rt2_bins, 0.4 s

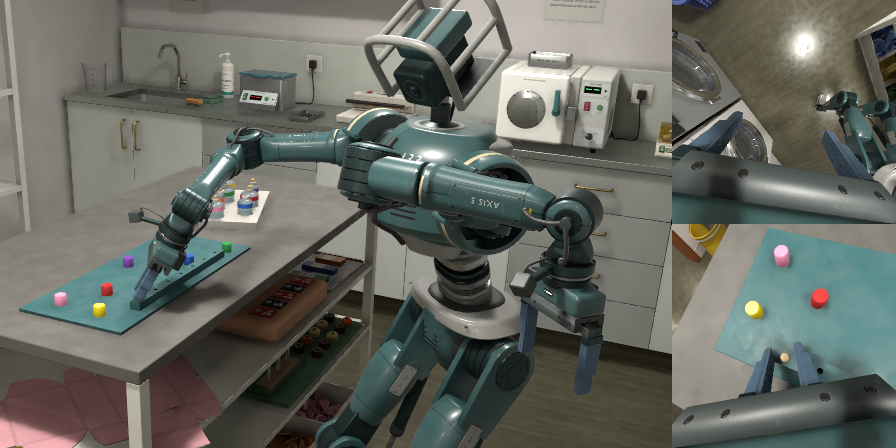R 586 -208 43, 49 -11 -86, -21 -98 0, 28. L 164 571 203, 0 0 -100, 0 -100 0, 110. Base. Camera 817 1320 706, -38 -87 -32, -92 39 4

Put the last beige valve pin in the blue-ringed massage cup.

0 128 128 128 128 128 130 254 128 128 128 128 128 128 0 128 128 128
